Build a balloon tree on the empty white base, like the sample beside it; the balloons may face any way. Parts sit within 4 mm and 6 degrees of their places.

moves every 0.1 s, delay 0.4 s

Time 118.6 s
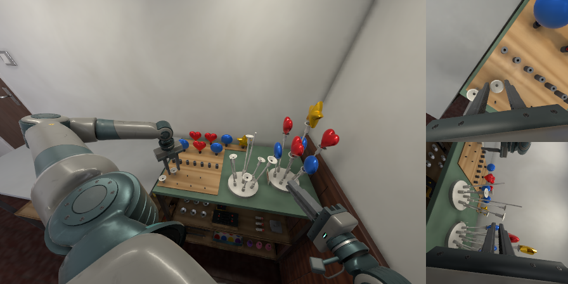C538 R565602322480512597498401512010e564659204 L445653379500600500582500558041e376559338 E546538

hold
L500497499
L501488499
L503476498
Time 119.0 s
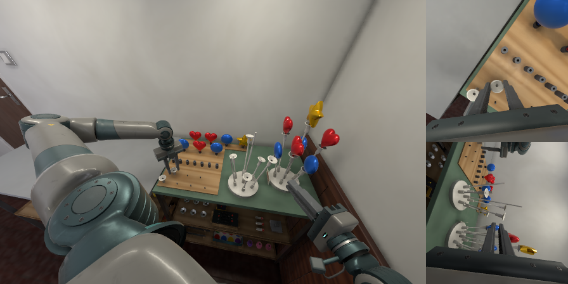C538 R565602322480512597498401512010e564659204 L445652379500600500582500558037e376560338 E546538

L512464495501500499500
L524458490501500498500
L537456486501500497500
L546455482501501497500
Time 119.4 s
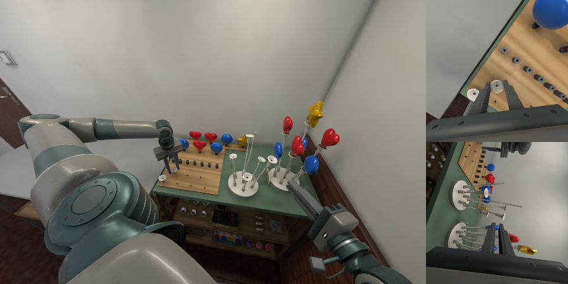C538 R565602322480512597498401512010e564659204 L446649379500600500582500558037e375559337 E546538

L551456480501500496500
L553456479501500496500
L553457478501500495500
L553457478501500495500
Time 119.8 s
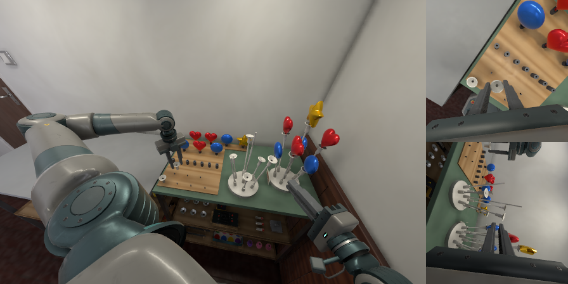C538 R565602322480512597498401512010e564659205 L456635376503600502582497558037e377559340 E546538

L553457478501500494500
L553457479501500495500
L554458479502500495500e541482532
L555458479502501495500e546478533
